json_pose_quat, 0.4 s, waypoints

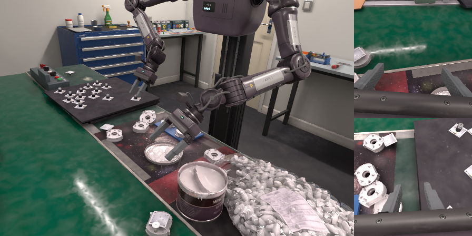R 370 -250 103, 64 -6 -77, -9 -100 0, 42. L 634 170 120, 72 -30 -63, -38 -93 1, 110. Base. Camera 1128 623 557, -70 -56 -45, -65 76 5
{"right": {"position": [0.370, -0.250, 0.103], "rotation": [0.014, 0.939, -0.044, 0.340], "gripper": 0.042}, "left": {"position": [0.634, 0.170, 0.120], "rotation": [0.086, 0.886, -0.173, 0.421], "gripper": 0.110}, "base": [0.000, 0.000, 0.000]}

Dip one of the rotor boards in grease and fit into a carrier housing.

{"right": {"position": [0.373, -0.362, 0.107], "rotation": [0.027, 0.937, -0.073, 0.339]}, "left": {"position": [0.644, 0.162, 0.118], "rotation": [0.084, 0.887, -0.183, 0.415]}, "base": [-0.001, -0.001, 0.000]}
